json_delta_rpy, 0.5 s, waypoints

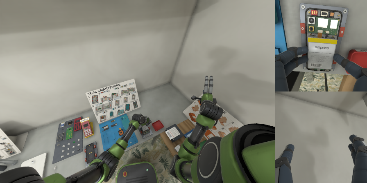R 500 -539 1273, 87 -46 19, -3 34 94, 126, tips 0 -75 146, 12 74 147, -12 74 147. L 466 -127 800, 0 0 -100, 29 -96 0, 54, tips 0 36 135, 12 -36 137, -12 -35 137. Base. Camera 112 -13 1707, 67 -9 -73, -13 -99 0

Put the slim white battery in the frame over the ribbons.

{"right": {"position": {"x": 0.0, "y": 0.1, "z": 0.1}, "rotation": {"roll": -0.1, "pitch": 0.0, "yaw": 0.0}, "thumb": {"thumb_x": 0.0, "thumb_y": 0.1, "thumb_z": 0.0}, "index": {"index_x": 0.0, "index_y": -0.1, "index_z": 0.1}, "middle": {"middle_x": 0.0, "middle_y": -0.1, "middle_z": 0.1}}, "left": {"position": {"x": 0.1, "y": 1.4, "z": -8.1}, "rotation": {"roll": -0.6, "pitch": 0.1, "yaw": 0.0}, "grip": 0.31, "thumb": {"thumb_x": 0.0, "thumb_y": -4.5, "thumb_z": -1.2}, "index": {"index_x": 0.0, "index_y": 3.4, "index_z": -0.8}, "middle": {"middle_x": 0.0, "middle_y": 3.5, "middle_z": -0.8}}, "base": {"forward": 0.0, "left": 0.1, "turn_left": 0.0}}
